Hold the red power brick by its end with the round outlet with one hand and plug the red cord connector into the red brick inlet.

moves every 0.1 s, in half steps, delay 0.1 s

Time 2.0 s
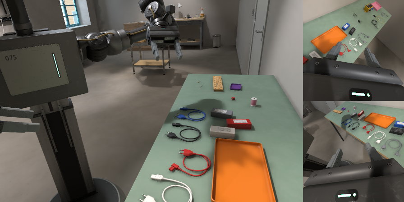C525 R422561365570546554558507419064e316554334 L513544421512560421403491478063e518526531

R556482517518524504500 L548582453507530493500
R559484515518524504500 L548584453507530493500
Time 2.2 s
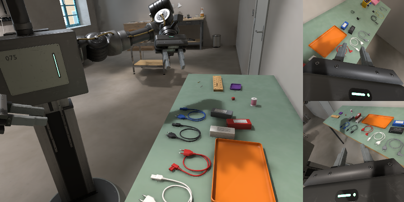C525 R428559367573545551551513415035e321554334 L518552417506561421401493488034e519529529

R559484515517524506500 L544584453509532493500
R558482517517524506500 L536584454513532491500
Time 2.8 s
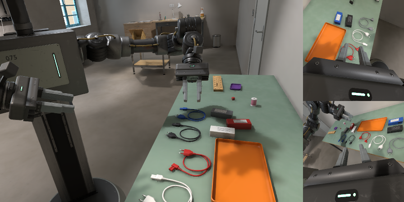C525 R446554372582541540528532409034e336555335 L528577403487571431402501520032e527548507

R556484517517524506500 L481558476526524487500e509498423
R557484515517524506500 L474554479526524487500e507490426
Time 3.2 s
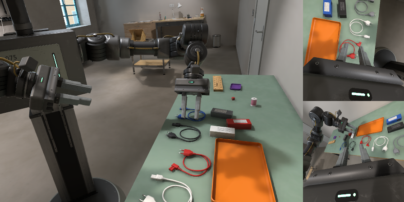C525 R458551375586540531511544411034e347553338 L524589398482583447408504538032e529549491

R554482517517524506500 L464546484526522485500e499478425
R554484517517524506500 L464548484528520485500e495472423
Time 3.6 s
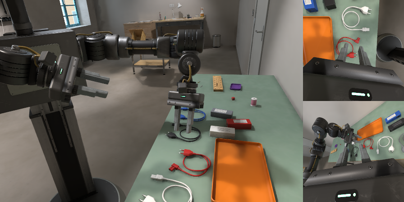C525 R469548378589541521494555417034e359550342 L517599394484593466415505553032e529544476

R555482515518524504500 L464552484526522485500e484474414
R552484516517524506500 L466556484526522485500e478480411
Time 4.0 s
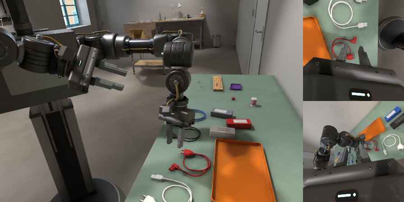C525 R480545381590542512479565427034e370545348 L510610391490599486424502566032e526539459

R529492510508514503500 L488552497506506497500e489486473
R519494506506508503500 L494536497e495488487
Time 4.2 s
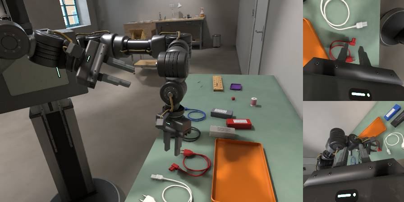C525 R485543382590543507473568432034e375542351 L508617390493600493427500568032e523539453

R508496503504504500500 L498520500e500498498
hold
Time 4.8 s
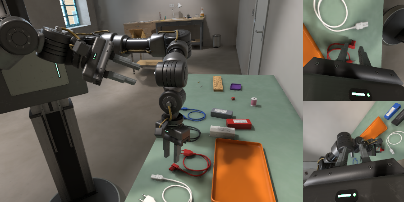C525 R488543383590544505470570435034e378541353 L508622389494600493428500570032e523537451

L496524498e497496492
L497538496
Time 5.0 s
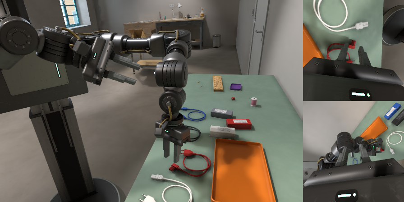C525 R488543384590544505470569435034e378541353 L508622390493600493428500569032e523537451

R498504500 L496544498
L497540496
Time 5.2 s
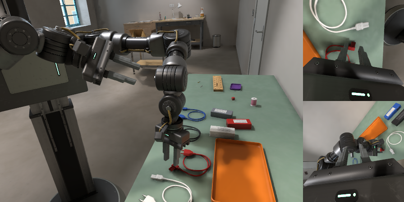C525 R488543383590544505470569435034e378541353 L507626389493600493428500570032e522538450

L498532498
L498520500
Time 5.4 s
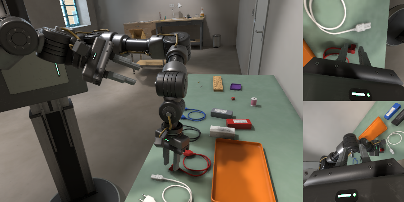C525 R488543383590544505470569435034e378541353 L507630389493600494428500570032e522540449

L498512500
L498506500
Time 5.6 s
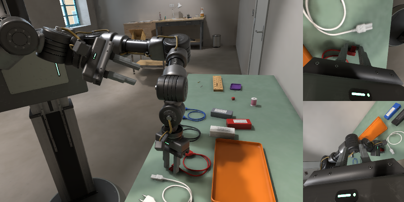C525 R488543383590544505470569435034e378541353 L507633389493600494428500569032e522542449

hold
hold
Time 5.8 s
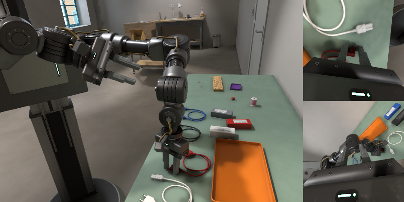C525 R488543383590544505470569435034e378541353 L507634389493600493428500569032e521542449

hold
L500500500500500498468
hold
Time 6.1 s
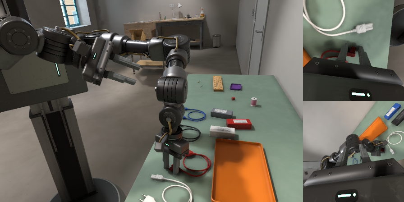C525 R488543383590544505470569435034e378541353 L507634389493600493428500569032e522542449

hold
hold
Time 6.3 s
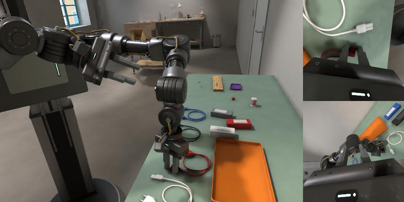C525 R488543383590544505470569435034e378541353 L507634389494600493428500570019e521542448

hold
hold
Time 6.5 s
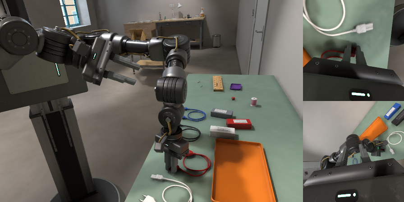C525 R488543383590544505470569435034e378541353 L507634389494600493428500570015e521542448

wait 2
L500488500
L500468500
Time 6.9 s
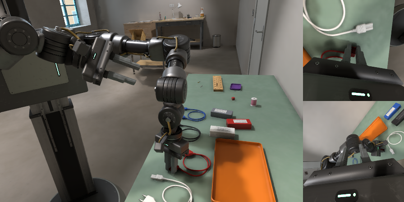C525 R488543383590544505470569435034e378541353 L507634389494600494428500570015e521542448

L502444500500494504500
L504426502499488508500e506452519
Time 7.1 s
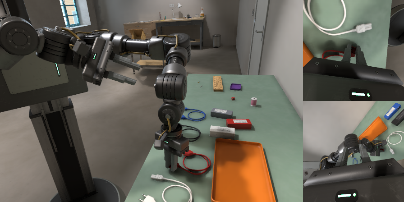C525 R488543383590544505470569435034e378541353 L507630388494600493428500569015e522541449

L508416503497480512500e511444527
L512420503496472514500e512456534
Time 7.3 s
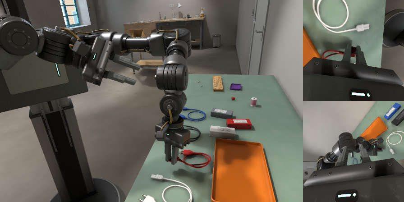C525 R488543383590544505470570435034e378541353 L507622389491599492424499565015e523536451

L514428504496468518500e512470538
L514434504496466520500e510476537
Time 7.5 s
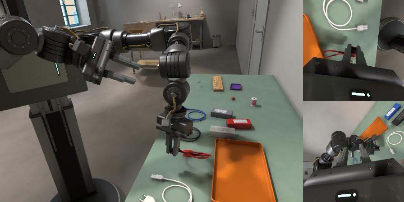C525 R487543384590544505470569435034e378540353 L509614389487599489418496557015e524531454

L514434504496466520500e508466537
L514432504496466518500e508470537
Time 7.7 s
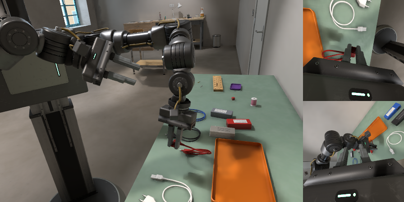C525 R488543383590544505470570435034e378541353 L510607389482597486412490547015e525529458

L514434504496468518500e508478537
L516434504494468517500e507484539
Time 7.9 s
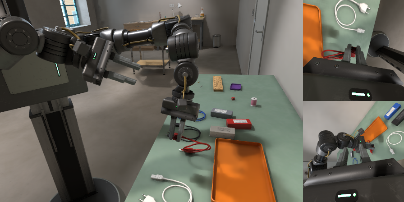C525 R488543383590544505470570435034e378541353 L512600390478596482408486536015e526525462

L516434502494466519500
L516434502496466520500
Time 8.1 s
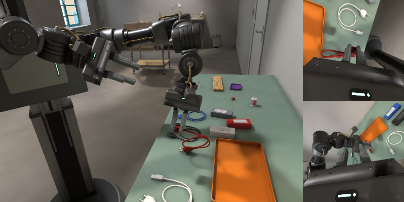C525 R487543383590544505470569435034e378541353 L513594390474594477406480526015e526524466

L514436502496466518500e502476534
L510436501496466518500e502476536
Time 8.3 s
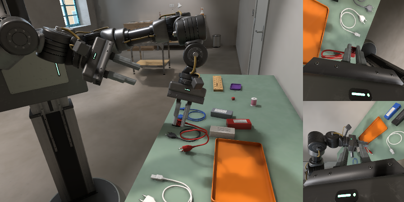C525 R488543384590544505470569435034e378541353 L515587390471591472405474515015e527523470

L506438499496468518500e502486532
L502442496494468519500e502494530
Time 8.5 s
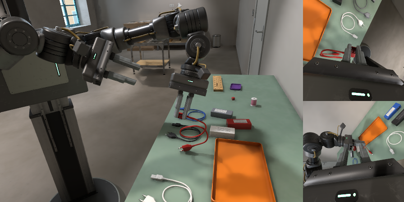C525 R488543383590544505470570435034e378541353 L516581390469589467405468504015e527520474

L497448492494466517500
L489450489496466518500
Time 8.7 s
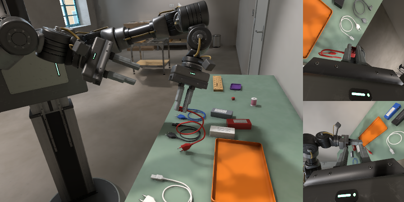C525 R487543383590544505470570435034e378541353 L516575390467586461408462494015e527519477

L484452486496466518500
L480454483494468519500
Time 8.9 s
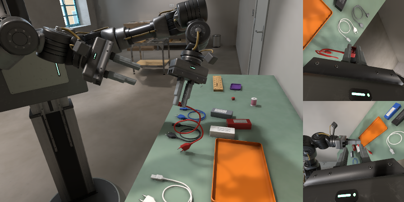C525 R488543384590544505470569435034e378541353 L515571389467584457411458486015e528519480

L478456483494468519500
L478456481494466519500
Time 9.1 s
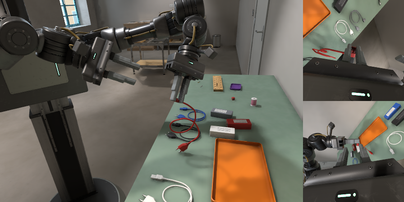C525 R487543383590544505470570435034e378541353 L513565387467580450417450474015e528520482

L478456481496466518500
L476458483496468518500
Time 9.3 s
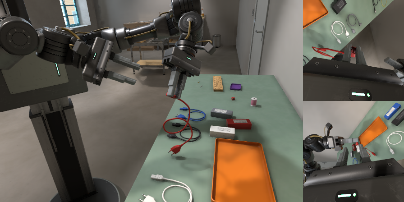C525 R488543383590544505470569435034e378541353 L511561385468577445425444466015e528520484

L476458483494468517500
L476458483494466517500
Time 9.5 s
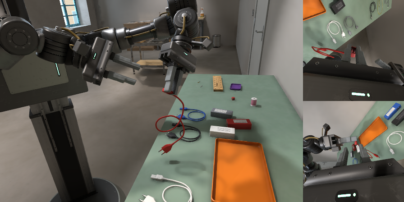C525 R488543383590544505470569435034e378541353 L509558384469575442430440460015e528520485

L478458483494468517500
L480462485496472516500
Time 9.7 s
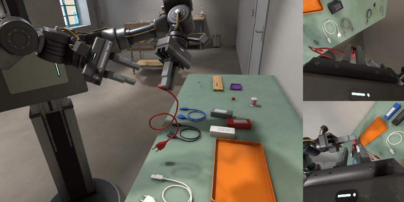C525 R488543383590544505470570435034e378541353 L507554382472572436439436454015e528520486

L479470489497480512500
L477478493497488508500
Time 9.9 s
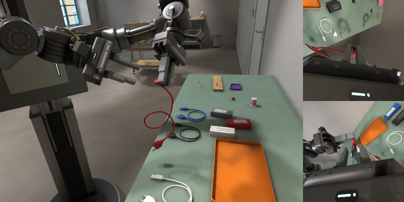C525 R488543384590544505470569435034e378541353 L504549380475569432450431448015e528520486

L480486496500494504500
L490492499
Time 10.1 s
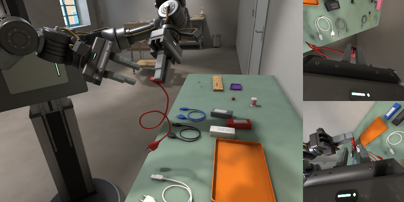C525 R488543383590544505470569435034e378541353 L502547379476568430453429447015e528519486

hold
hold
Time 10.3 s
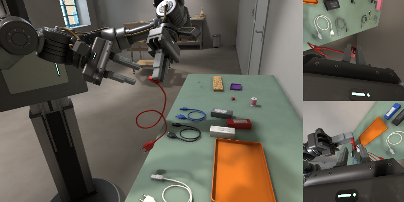C525 R488543383590544505470569435034e378541353 L501546379477568430454429446015e528519485

hold
hold
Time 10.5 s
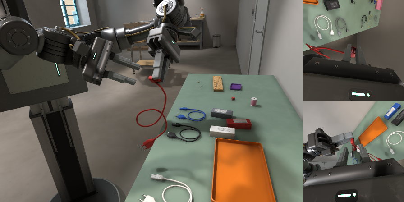C525 R488543383590544505470569435034e378541353 L501546379477568430454429446015e528519485

hold
hold
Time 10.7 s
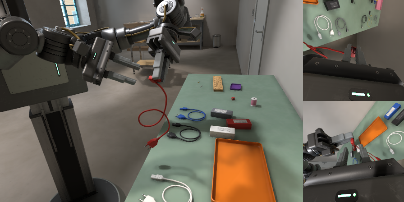C525 R488543383590544505470569435034e378541353 L501546379476568430454429446015e528519485

hold
hold
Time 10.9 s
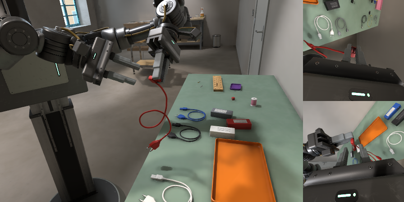C525 R488543383590544505470569435034e378541353 L501546379477568430454429446015e528519485

hold
hold
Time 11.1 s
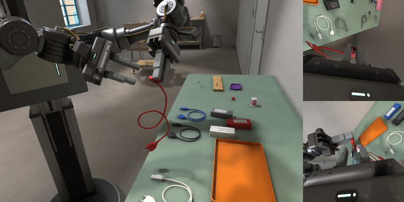C525 R488543383590544505470569435034e378541353 L501546379476568430454429447015e528519485

hold
hold
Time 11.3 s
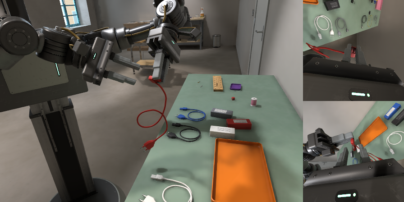C525 R488543383590544505470569435034e378541353 L501546379476568430454429447015e528519485

hold
hold
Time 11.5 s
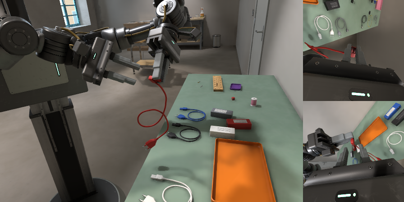C525 R488543383590544505470569435034e378541353 L501546379476568431454429446015e528519485

hold
hold
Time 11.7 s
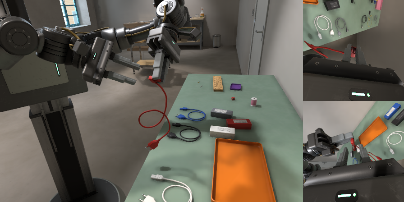C525 R488543383590544505470569435034e378541353 L501546379476568431454429447015e528519485

hold
hold
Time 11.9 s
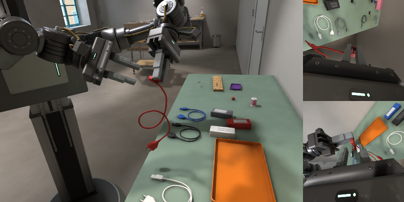C525 R488543383590544505470569435034e378541353 L501546379476568431454429447015e528519485

hold
hold
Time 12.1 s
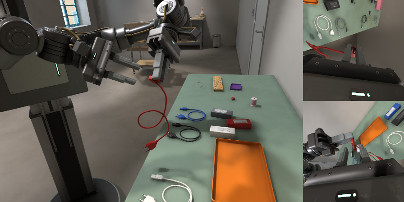C525 R488543383590544505470569435034e378541353 L501546379476568430454429447015e528519485

hold
hold
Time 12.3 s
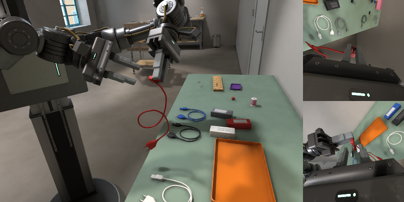C525 R488543383590544505470569435034e378541353 L501546379476568431454429447015e528519485

hold
hold
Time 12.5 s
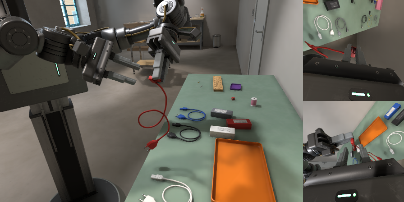C525 R488543383590544505470569435034e378541353 L501546379476568431454429447015e528519485

hold
hold
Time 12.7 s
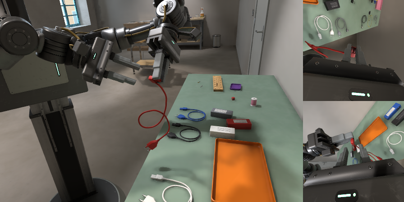C525 R488543383590544505470569435034e378541353 L501546379476568430454429447015e528519485

hold
hold
R510504503502504502500
